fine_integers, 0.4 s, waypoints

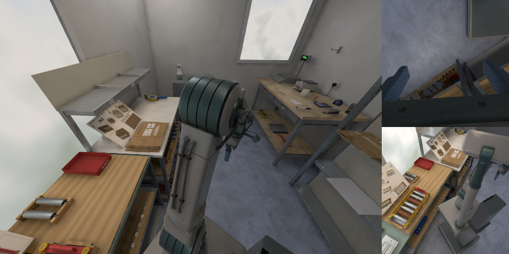R 73 -420 237, 0 0 -100, 0 100 0, 110. Base. Head -54 37. Camera -25 80 748, 47 -65 -60, -81 -59 0
7311,-41970,23684,0,-31411,-8,11000,0,0,0,-9408,6441

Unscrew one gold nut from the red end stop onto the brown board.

7234,-41952,23772,-4,-31414,6,11000,1500,107,1473,-9408,6441
